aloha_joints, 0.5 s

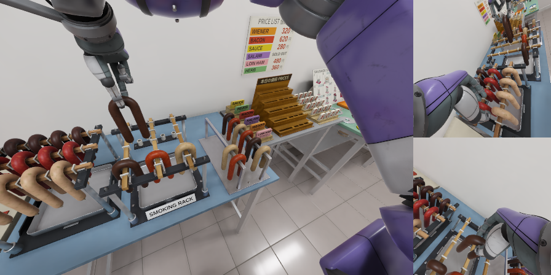R joints 151 15 -97 93 89 -82 76, 516 42 1178, -4 -1 -100, 100 3 -4, 18, tips 15 30 124, 24 62 126, 6 63 125, -10 43 55. L joints 129 75 -81 80 112 -81 -37, 508 404 1118, 0 0 -100, -71 71 0, 30, tips 15 -24 125, 24 -69 125, 6 -69 125, -10 -40 66. Torso joints 422. Base. Camera 169 -31 1313, 71 -28 -65, -37 -93 0
[2.248, 1.305, -1.419, 1.402, 1.961, -1.416, -0.641, 0.31, 0.015, -0.024, 0.125, 0.024, -0.069, 0.125, 0.006, -0.069, 0.125, -0.010, -0.040, 0.066, 2.631, 0.268, -1.691, 1.616, 1.555, -1.438, 1.325, 0.18, 0.015, 0.030, 0.124, 0.024, 0.062, 0.126, 0.006, 0.063, 0.125, -0.010, 0.043, 0.055, 0.422, 0.000, 0.000, 0.000]

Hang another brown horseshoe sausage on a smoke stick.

[2.249, 1.305, -1.419, 1.401, 1.962, -1.417, -0.642, 0.31, 0.015, -0.024, 0.125, 0.024, -0.069, 0.125, 0.006, -0.069, 0.125, -0.010, -0.040, 0.066, 2.613, 0.144, -1.708, 1.547, 1.541, -1.415, 1.383, 0.03, 0.016, 0.041, 0.121, 0.023, 0.057, 0.124, 0.006, 0.057, 0.123, -0.010, 0.043, 0.055, 0.422, 0.000, 0.000, 0.000]
